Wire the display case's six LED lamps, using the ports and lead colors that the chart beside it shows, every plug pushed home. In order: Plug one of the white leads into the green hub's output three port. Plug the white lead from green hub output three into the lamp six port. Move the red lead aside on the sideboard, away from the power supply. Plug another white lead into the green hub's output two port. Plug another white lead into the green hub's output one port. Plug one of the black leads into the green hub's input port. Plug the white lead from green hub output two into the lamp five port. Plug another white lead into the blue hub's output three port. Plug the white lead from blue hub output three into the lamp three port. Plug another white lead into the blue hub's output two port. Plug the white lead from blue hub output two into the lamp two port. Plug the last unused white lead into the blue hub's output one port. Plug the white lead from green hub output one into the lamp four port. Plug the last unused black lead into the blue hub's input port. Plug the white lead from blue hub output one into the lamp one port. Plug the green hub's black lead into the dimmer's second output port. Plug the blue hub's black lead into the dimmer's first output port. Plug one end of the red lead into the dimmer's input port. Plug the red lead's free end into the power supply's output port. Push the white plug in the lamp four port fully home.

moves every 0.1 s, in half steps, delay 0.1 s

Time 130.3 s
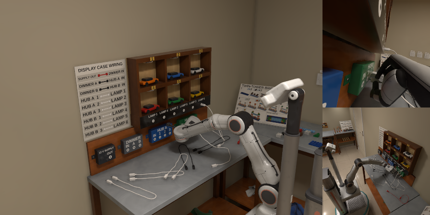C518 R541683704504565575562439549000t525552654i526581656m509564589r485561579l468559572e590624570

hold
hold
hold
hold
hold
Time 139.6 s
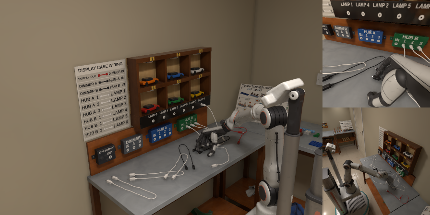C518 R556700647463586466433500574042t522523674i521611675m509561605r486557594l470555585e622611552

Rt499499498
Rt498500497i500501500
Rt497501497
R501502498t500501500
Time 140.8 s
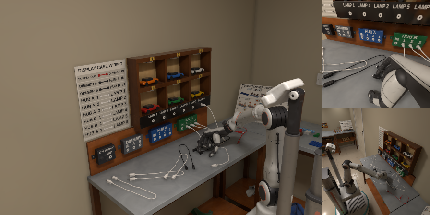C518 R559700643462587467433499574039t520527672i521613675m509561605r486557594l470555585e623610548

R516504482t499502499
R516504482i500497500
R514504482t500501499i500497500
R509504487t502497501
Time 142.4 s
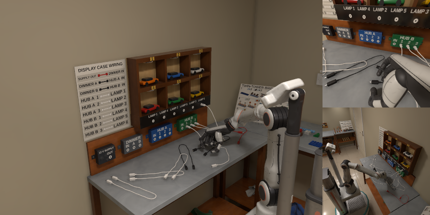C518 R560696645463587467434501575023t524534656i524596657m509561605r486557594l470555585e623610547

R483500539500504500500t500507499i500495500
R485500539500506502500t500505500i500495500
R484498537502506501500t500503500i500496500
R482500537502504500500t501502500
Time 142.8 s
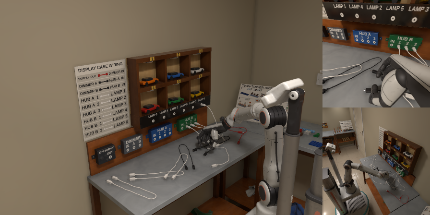C518 R557696653462587468437501577012t524542655i525589657m509561605r486557594l470555585e622611555

R482500537500504500500t500502500
R484500537500506500500t500504500
R484498537502506500500t500504500
R484498535502504500500t501505497i501494497m500500498r500500498l500501499
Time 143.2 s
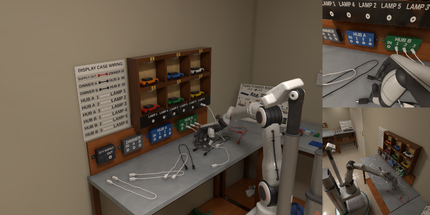C518 R553697662462587468439502579008t524545655i525587657m509561605r486557594l470555585e620613562

R491500521t500501500i500500499m499500500r499500500l500501500
R497498505502502501500r499500500
Rt500499501r500500501l500500501
R501498498i500501501
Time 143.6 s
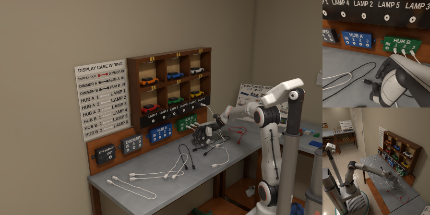C518 R551697665461587469440501580006t524547655i525586656m508561605r485557594l469556584e619614564

hold
R500500498
R491510490
R479520482500498500500
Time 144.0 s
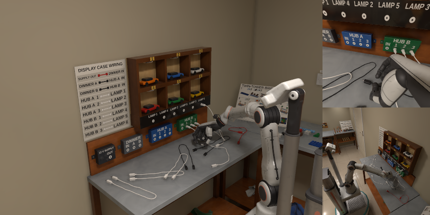C518 R550698664461587469440501580006t524547654i525587657m508561605r486557594l469556585e619614563

R472526480500496500500
R474524480500496500500
R484522483
R491520490
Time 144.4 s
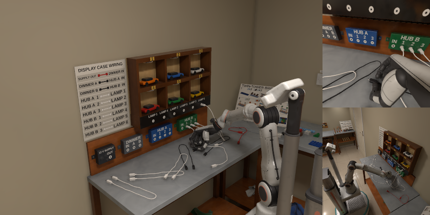C518 R545703660462587468438501578006t524547654i525587657m508561605r486557594l469556585e618614564

R497516497l501499500
R500510498
hold
Ri499501501
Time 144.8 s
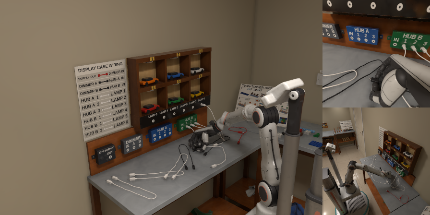C518 R545705660462587469438501578006t525547654i525586656m508561605r486557594l470555585e618614564

Rt499500501
hold
Rt499502501i499498501
R501504498t499504501i500496501
hold
R501502498t500504500i501495500
Rt500504500i501495500
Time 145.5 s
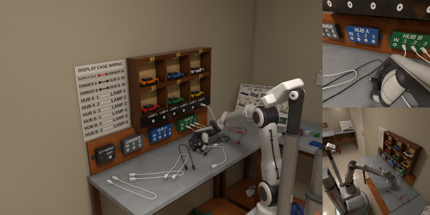C518 R545705660462587469438501578000t525550655i526583657m508561605r486557594l470555585e618614564

R499500496t500499499i500499499
Rt500504498i500495498m500501499r500500498l500501498
Rt500508496i501491495m501500496r500500496l501500496
Rt501511496i502489495m501500495r500500496l501501496
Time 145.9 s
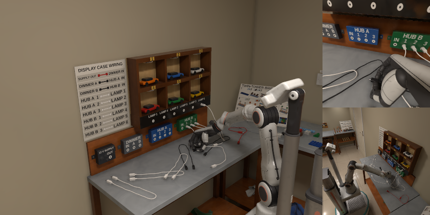C518 R544705660462587469438501578000t524551654i526581656m509562603r486557592l470556583e618614564

Rt501511496i502489495m500500495r500500496l501501496
Rm500500495r500500496l501501496
R502498500t501511495m500500496r500500496
Rm500500496r500501496l500501497
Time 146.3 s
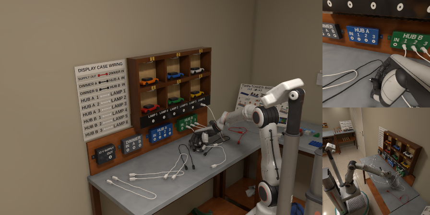C518 R545705660462587468438501578000t524552654i526581657m509561597r486557587l470557578e618614564

R501494498t501510496i502490495m500500496r500501496l500501497
R501472498m500500496r500501496l500501497
R501448498500502498500t501507497i501492496m500500496r499501496l500501497
R501444496498508490500t501508497i501491496m500501497l500501497
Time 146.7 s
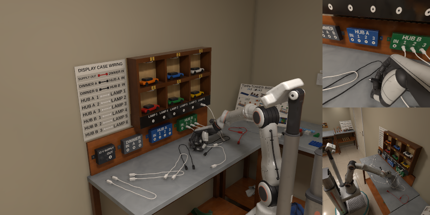C518 R545699660462587469439502579000t524552654i526581657m509562592r486558582l470558575e618613562

R500454494496516483500t502510496i502489495m500502498r499502498
R499464494495520479500t502512495i503488494m500502498r500502498l500501499
R499472494496524476500t502514494i503486493
R499480496500526475500t502515492i503485491r500502499
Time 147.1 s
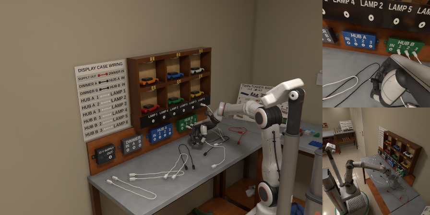C518 R545692659470591470452513587000t524552654i527581657m509564589r486560580l469559573e618612555

R500482498502526477500t502516491i502483490
R500486498503528479500
R498488499505528480500t503517492
R498488499510528481500
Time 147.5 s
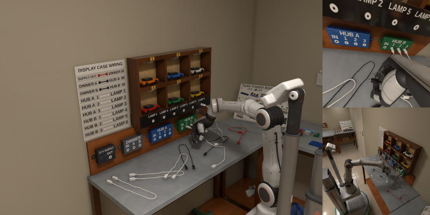C518 R545689659479595478475517595000t524552654i526581657m509564589r486561580l469560573e618611551

R498488500512530483500
R500486502515530484500
R500486502517528485500
R501488504519530487500
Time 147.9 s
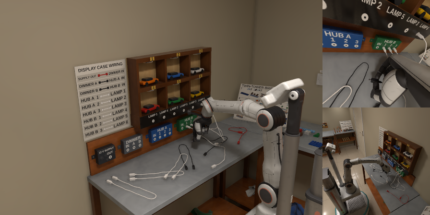C518 R545686660485599492498508600000t524552654i526581657m509564589r486561580l469560573e618610547

R502490508521532486500
R502490510524530490500
R501492512527530491500
R501492514529532493500
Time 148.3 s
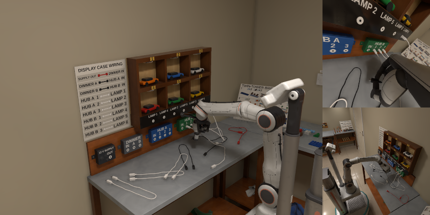C518 R546684663492599512522490597000t524552654i526581657m509564589r486561580l469560573e616610546

R502496518533532494500
R501496520538530495500
R500498525542530496500
R497500530548530501500
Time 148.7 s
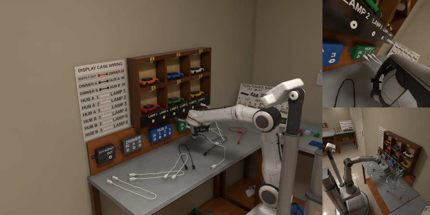C518 R546682670500592540544464583000t524552654i526581657m509564589r486561580l469560573e612611548

R493506537550528502500
R482510554551526506500
R472514569549524508500
R463514573534516506500
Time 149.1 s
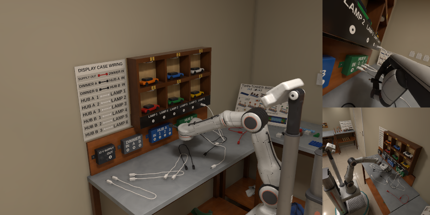C518 R543682683506572569560442554000t524552654i526581657m509564589r486561580l469560573e597617558

R458510564517508502500
R466502547
R474500529500500500500
R487498514
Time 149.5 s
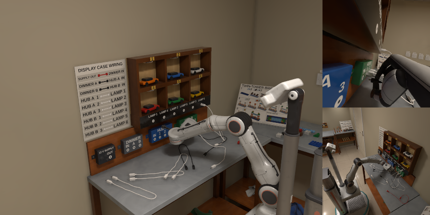C518 R535683694508567574563439548000t524552654i526581657m509564589r486561580l469560573e587624567

hold
Rt503515493i503485492
Rt502510495i502489494m500501499r499501499l500500499
Rt502507497i501492496
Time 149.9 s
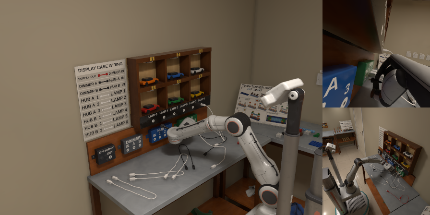C518 R534683694508567574563439548000t524552654i526581657m509564589r486561580l469560572e587624568

hold
R499500504502502500500
R496500509505506503500m500499501
R494502510505506503500
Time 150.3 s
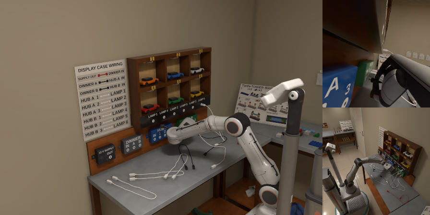C518 R533683695509566575564439546000t524552654i526581657m509565588r485562579l468560572e585626569

R496500507504504501500t502509496i502491495
R497498505t502508497i502492496
R497498505
R495496505i501492496
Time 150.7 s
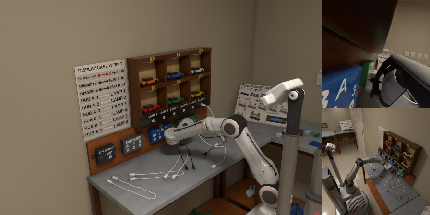C518 R532683697510565576565438544000t525552654i526581657m509564589r485562579l468560572e583628570

R495498505
R499498504
Rt502509496i502490495
Rt502511495i502489494l501500501
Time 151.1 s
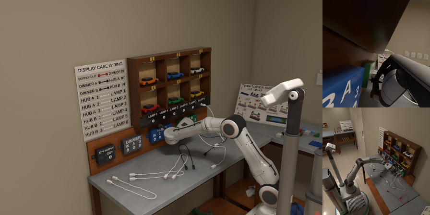C518 R532683697510565576565438544000t524552654i526581657m509564589r485562579l468560572e582628571

Rt502513494i502487493
Rt503514493i503486492
R499500502t503517492i503483491
R497500505
R495500505
R494500508
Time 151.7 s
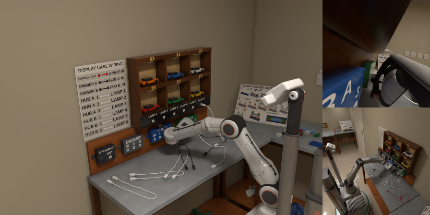C518 R531683698510565576565438544000t524552654i526581657m509564589r485562579l469560572e582629571

hold
R495500505
hold
hold
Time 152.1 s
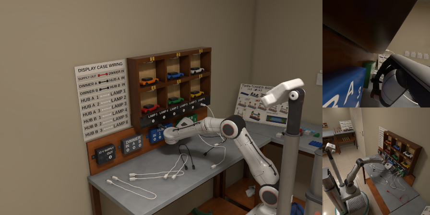C518 R531683698510564576566438544000t523552654i526581657m509564589r485562579l469560572e582629572

R494500508
R492500510
R493500512
R492502510
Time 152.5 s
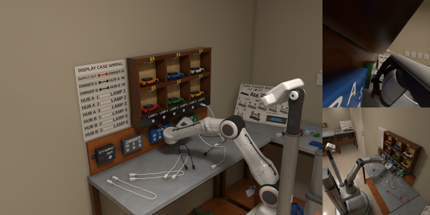C518 R530683699510564576565438544000t522553654i526581657m509564589r485562579l469560572e581630572

R494500508
hold
hold
R499500502t503508497i502491496
R502500500t501500500i500499500l500500501
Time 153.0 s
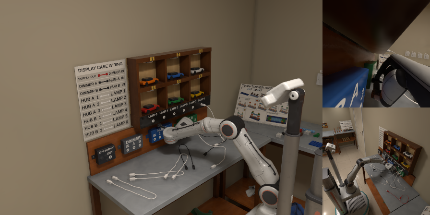C518 R530683700510564576565438544000t522553654i526581657m509564589r485562579l469560572e581630572

R501500498t500499500i500501500l500500501
Rt500498500i500502500l501500500
R500500500t500498500i500502500l501500500
Rt500497500i500502500
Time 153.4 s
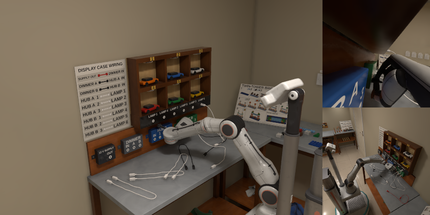C518 R530683699510565576565438544002t522551654i525584658m509564589r485562579l468560572e581630572

Rt500497500i499503499
Rt500498500i499503499
Rm500499503r500499502l500499502
Rt501499500i500501500m500499508r500500505l500500504
Rt502499501m500497510r500498506l501498505
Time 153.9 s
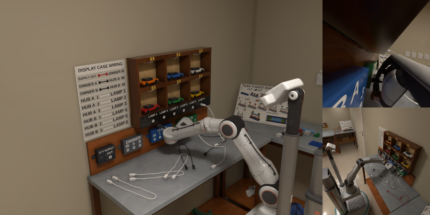C518 R530683699510565576565438544006t522548654i525587657m509563592r485561581l468559574e581630572

Rm500498510r501497510l502497508
Ri500499500m500500508
R504498499t501500500m500500503r500500504l500500504
Rm499501503r500500503l500500503
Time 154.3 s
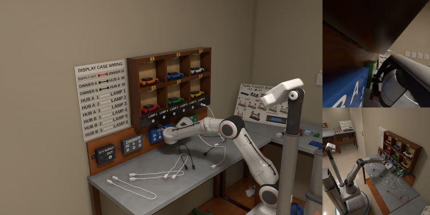C518 R530683699510565576565438544006t524547655i525587657m509561603r486558591l469556582e581630572

Rm499501502r500499502
Rr500499502
Rm500501502r500499501l501499501
R507492488
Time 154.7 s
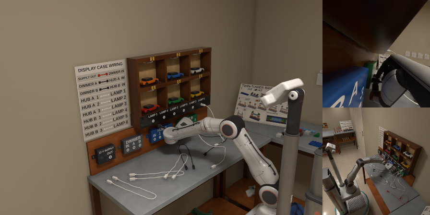C518 R530683699510565576565438544006t524547655i525587657m509562604r486558593l469556584e581629572

R520484464m500500501
R534474438496500501500
R546464421486498501500
R558460420471494501500
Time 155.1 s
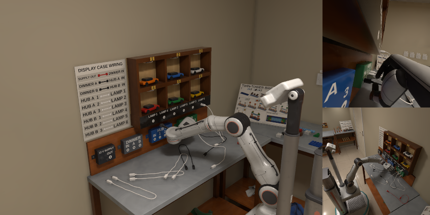C518 R537679687509567573565440547006t524547655i525587657m509562605r486557593l470555585e590621563

R565462428455490501500
R568472442443486504500
R564482459444482506500
R561490472448480507500
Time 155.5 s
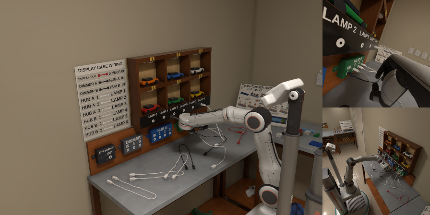C518 R550674673501589545559463572006t524547655i525587657m509562605r486557593l470555585e609612550

R559496479452478508500
R556498484457476509500
R555502488462476512500
R553506491466476513500
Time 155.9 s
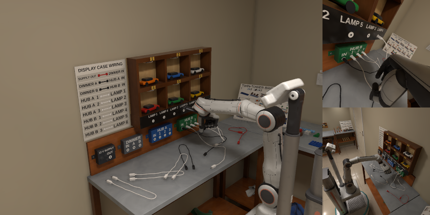C518 R562675668490599513546493588006t524547655i525587657m509562605r486557593l470555585e618610545

R551508491472476511500
R548510492476474512500
R544510495479474514500
R545512497483474515500
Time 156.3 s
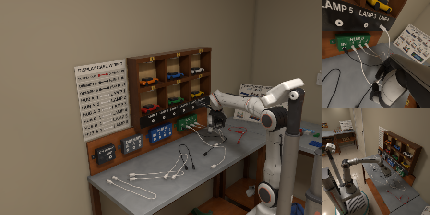C518 R572678666481598491527514595006t524547655i525587657m509562605r486557593l470555585e621610544

R543514500485472516500
R539516501489472515500
R536518503492472516500
R532518506494470516500
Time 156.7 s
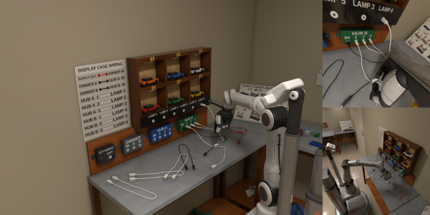C518 R580681666474594477504525597006t524547655i525587657m509562605r486557593l470555585e622610547

R532518511496470517500
R526520514500468518500
R522522515504468517500
R519524518504466517500
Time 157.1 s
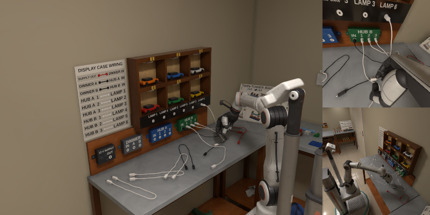C518 R585685669469590469477524594006t524547655i525587657m509562605r486557593l470555585e624611555

R515526521507466519500
R513528526509466520500
R508530525511466520500
R504528524511468518500
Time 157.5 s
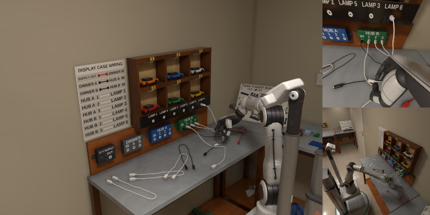C518 R587691674465588466450513585006t524547655i525587657m509562605r486557593l470555585e626615568

R499524521510472516500
R498518517510480514500
R499512513509486510500
R500506506506492507500
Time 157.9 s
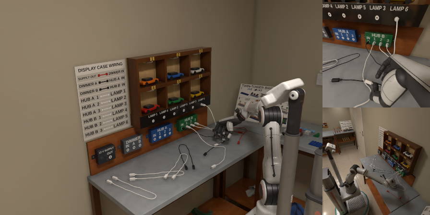C518 R587695678463586466435502576006t524547655i525587657m509562605r486557593l470555585e628619577

hold
hold
R501498498500500500500
hold
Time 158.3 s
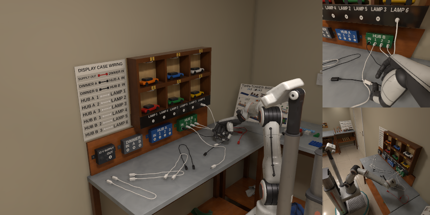C518 R587696679462586466434500575006t524547655i525587657m509562605r486557593l470555585e628620578

hold
hold
hold
R497498497
hold
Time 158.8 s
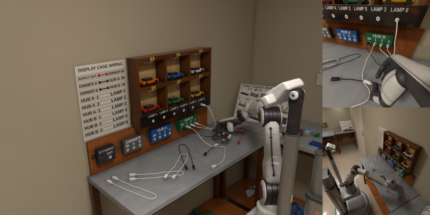C518 R587696679462586466434500575006t524547655i525587657m509562605r486557593l470555585e628620578

hold
hold
R489510488502506500500
R478522479502512500500
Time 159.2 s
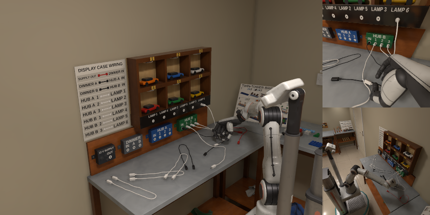C518 R587696678462586467434500575006t524547655i525587657m509562605r486557593l470555585e628619577

R473526476502514500500
R476524477501514498500
R481522482
R491520490
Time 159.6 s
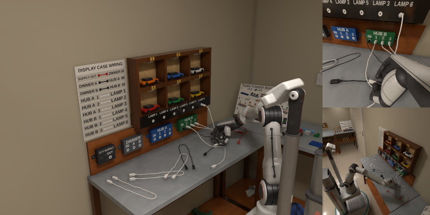C518 R581702674460587471442500581006t524547655i525587657m509562605r486557593l470555585e626616570

R497516495r500500501
R499510496
R499508496
hold
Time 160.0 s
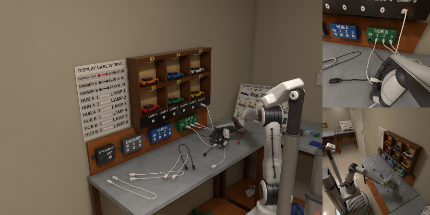C518 R580704674460587472442499581006t525547654i525587657m509562605r486557594l470555585e626616570

hold
Rr500500499
Rt499499501m500500501
R497506497498492500500
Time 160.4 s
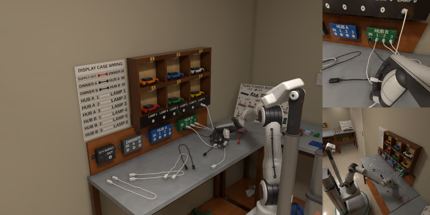C518 R580704673460587472442499581006t525547654i525587657m509562605r486557594l470555585e626616570

R495506497498482500500
R495506497
R497506497499494502500t499499502
Rt499499502
